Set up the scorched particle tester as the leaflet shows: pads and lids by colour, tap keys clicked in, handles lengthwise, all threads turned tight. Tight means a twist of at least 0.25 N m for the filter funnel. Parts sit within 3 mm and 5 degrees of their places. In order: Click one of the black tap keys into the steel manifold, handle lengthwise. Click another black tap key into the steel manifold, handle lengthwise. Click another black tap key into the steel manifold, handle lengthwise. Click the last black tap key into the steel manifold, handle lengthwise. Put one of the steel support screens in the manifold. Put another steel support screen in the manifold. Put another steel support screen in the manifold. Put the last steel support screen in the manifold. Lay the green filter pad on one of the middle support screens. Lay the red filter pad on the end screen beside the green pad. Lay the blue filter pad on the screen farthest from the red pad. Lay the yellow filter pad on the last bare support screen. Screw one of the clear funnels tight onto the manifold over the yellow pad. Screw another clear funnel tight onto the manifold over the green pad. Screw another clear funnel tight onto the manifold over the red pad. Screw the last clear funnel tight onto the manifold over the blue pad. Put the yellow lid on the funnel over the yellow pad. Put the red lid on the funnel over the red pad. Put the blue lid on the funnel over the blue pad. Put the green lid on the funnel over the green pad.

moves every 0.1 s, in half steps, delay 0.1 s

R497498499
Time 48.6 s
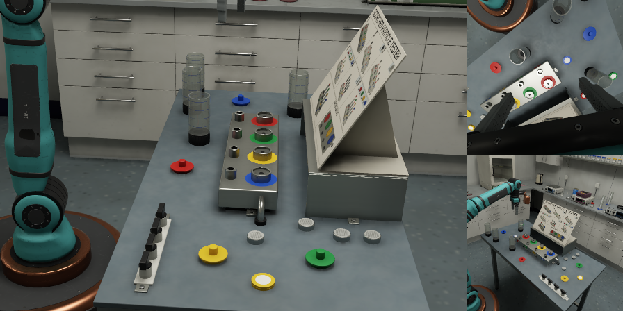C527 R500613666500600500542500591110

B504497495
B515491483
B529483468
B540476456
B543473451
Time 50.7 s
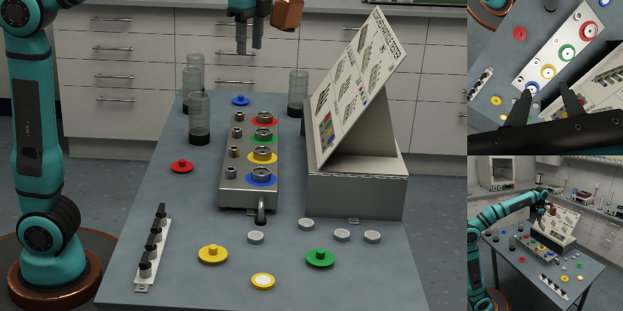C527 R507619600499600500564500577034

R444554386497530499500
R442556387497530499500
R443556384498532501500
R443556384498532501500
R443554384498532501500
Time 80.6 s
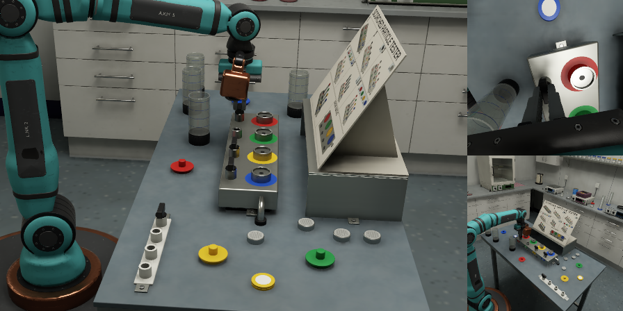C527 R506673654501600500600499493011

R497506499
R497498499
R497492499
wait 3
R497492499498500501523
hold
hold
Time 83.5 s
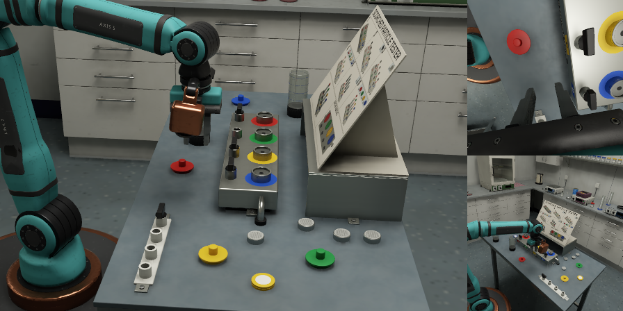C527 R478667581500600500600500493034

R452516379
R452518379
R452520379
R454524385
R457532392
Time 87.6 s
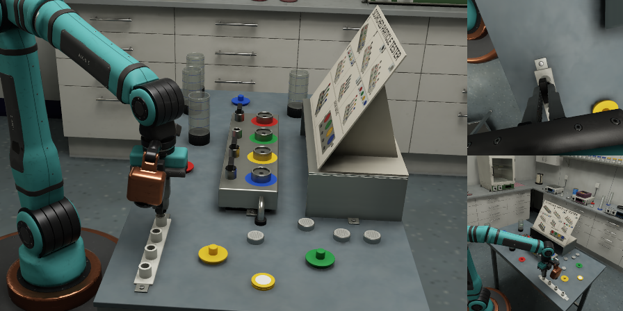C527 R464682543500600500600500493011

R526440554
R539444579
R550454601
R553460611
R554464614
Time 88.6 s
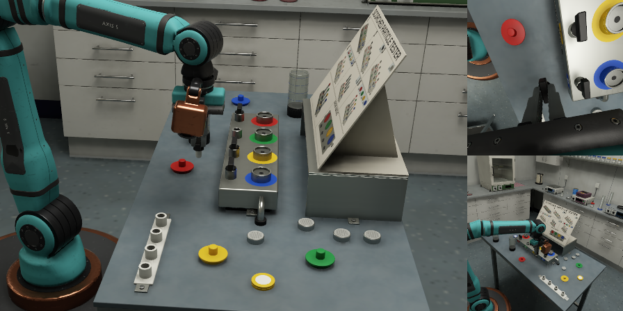C527 R484664585500600499600500493011

R556480618
R558482617
R558484619
R556488618
R554498612
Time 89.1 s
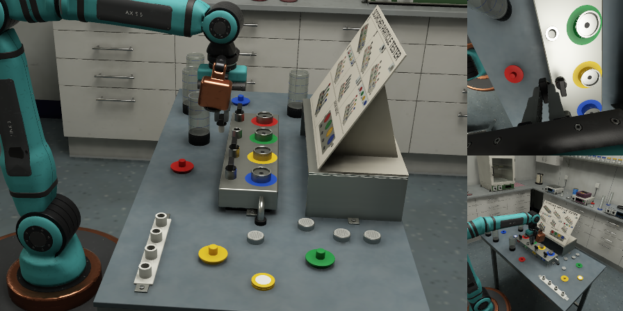C527 R497660611500600499600500493011

R547508600
R535520572502502499500
R520526544
R507522519
hold
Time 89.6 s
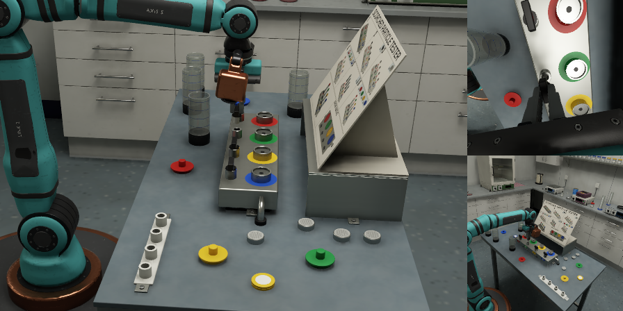C527 R504664626500600500600500492011

hold
R498498501
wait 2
R497504499
R497510499
R497514499
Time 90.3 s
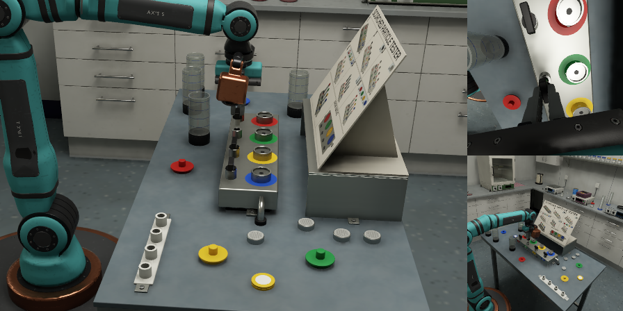C527 R504666626500600500600500492011

R498514501
R498516501
R498518501
R498522501
R497526499
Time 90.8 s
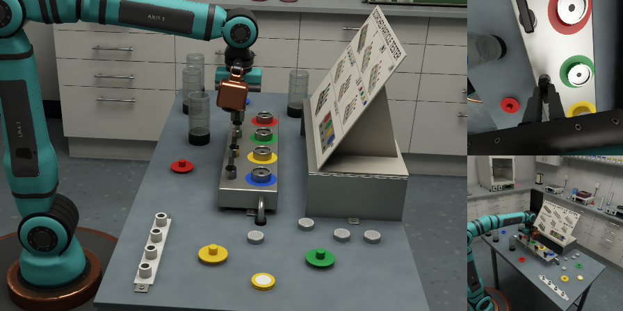C527 R504670626500600500600500492011

R496526499
R497522499
R498518501
R498518501
R498512501
R498504501
R498498501
R498492501
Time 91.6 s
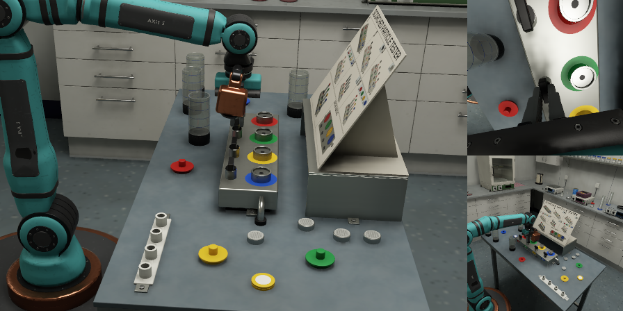C527 R504673626500600500600500492011

R498490501
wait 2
R498490501500500500540
R498490501500500500540
R498492501500500500533
R497498499
R497496499
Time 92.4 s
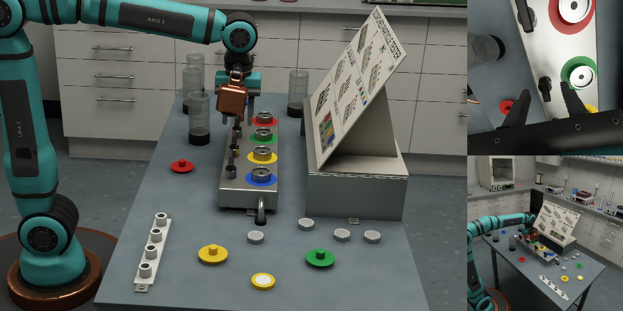C527 R504672626500600500600500492054

R497482499
R500464494
R507454472500506500500
R514454446502512499500
R526460414506524498500
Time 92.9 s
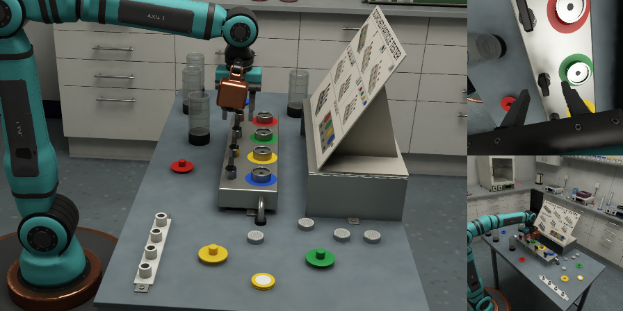C527 R505666624500600500600500491054

R533468392508534499500
R537478378510540498500
R539484373509540497500
R538490371509540495500
R538492371509542495500
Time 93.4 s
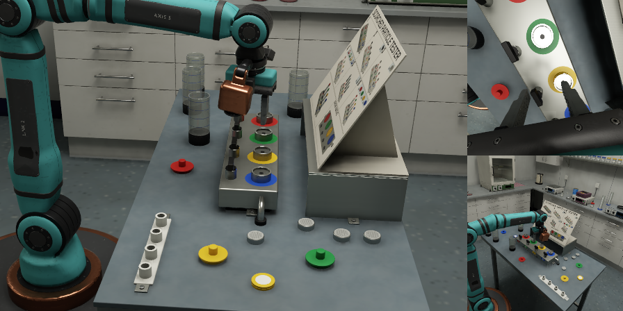C527 R513660599502600507594500465054

R541494372507542495500
R541498372507542495500
R543504374506542494500
R545512373508542493500
R547522377506542494500
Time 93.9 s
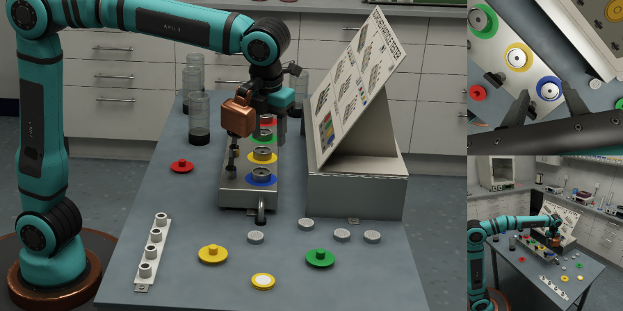C527 R523660571509599512578500437054

R548536380505542492500
R550552392505540492500
R548568410505540492500
R547584436504536492500
R541590460502532493500
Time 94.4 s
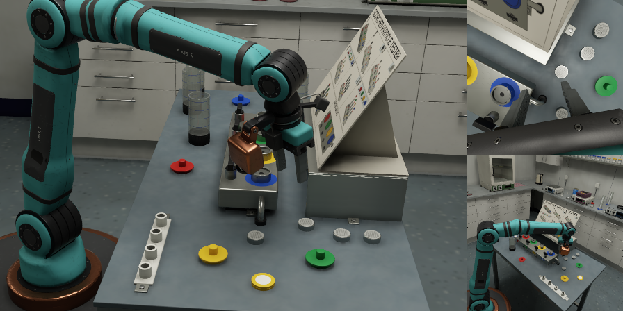C527 R534671547518597513555501416054

R530580483500522494500
R519562495
R507536502499504498500
hold
hold
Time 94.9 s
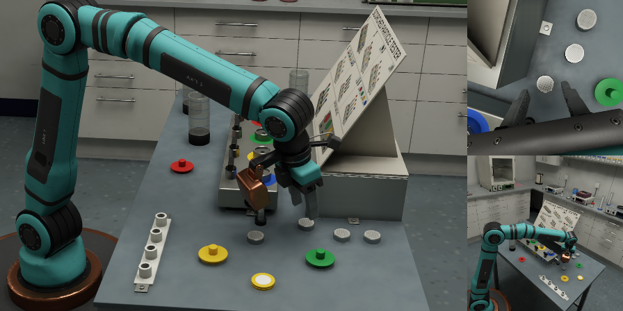C527 R540686543523597511544500410054

hold
R505516502
R508534505
R511540507
R506530506
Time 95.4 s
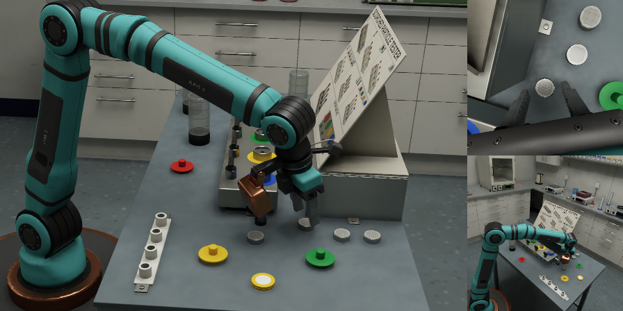C527 R541691544523597511544500410054

hold
R499504503
hold
hold
hold
hold
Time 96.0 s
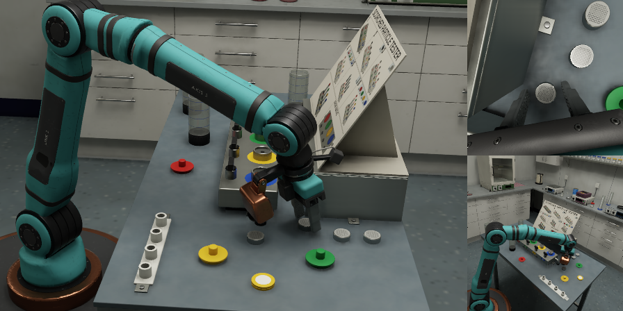C527 R542693545523597511544500410054

R498496501
hold
R497494499
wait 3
R498498501500500500460
R498498501500500500460
R498498501500500500460
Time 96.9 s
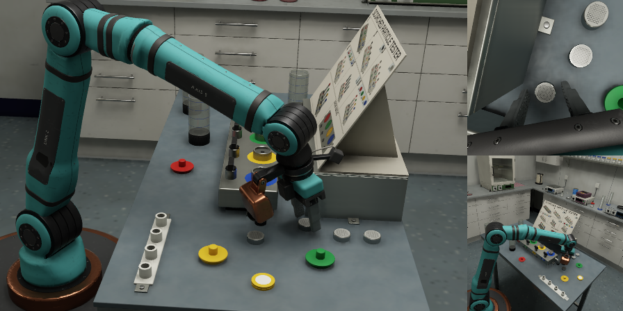C527 R542693544523597511544500410038

R498498501500500500490
R498496501500500500490
R496484499500500500490
R491466499
R481438501
R472416504
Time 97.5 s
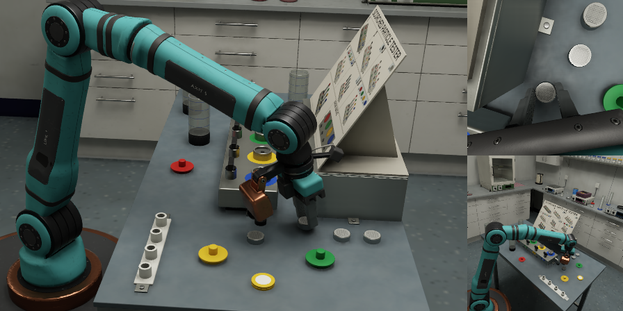C527 R541690544523597511544500410034

R461402516500496500500
R452400532500492500500
R445410554500482500500
R439428573500472500500
R436448587500466500500
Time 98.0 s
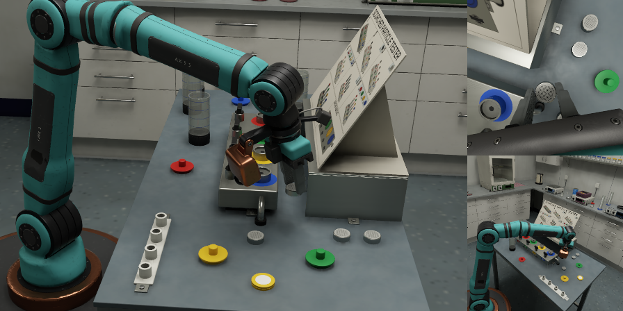C527 R532670550522597512550500413034

R436464593500464500500
R442484587500466500500
R453504575502472499500
R468522548503480501500
R482530526
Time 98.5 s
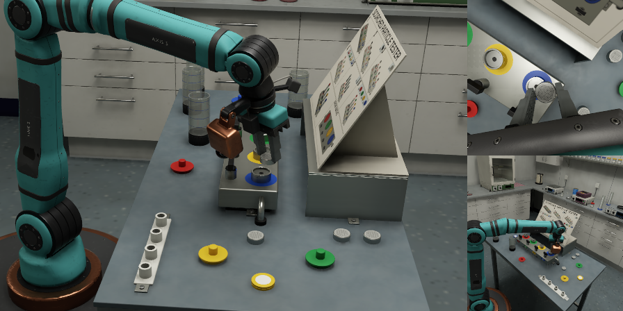C527 R519665569519597517569499428034

R493524509
R495510504500498500500
hold
hold
hold
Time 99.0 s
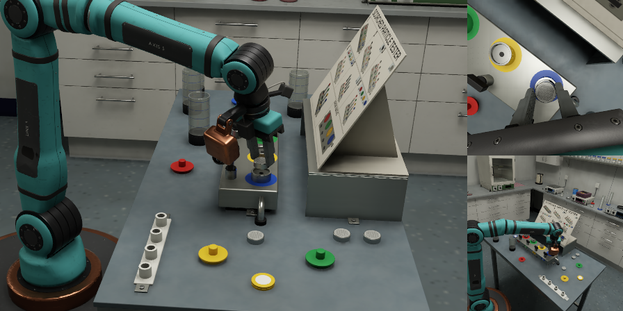C527 R518669571518597519572500431034

R501504502
R501512502
R501516502
R498516501
R498516501
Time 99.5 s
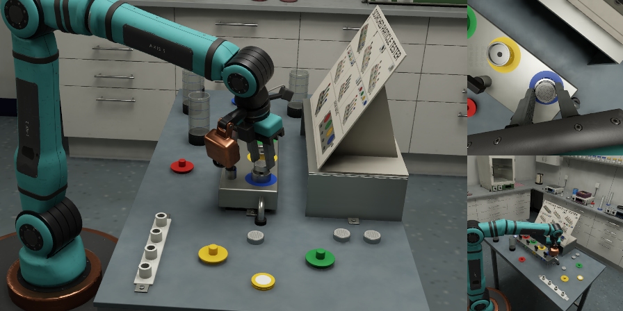C527 R518672571518597519572500431034

R498516501
R498510501
hold
R498500501
hold
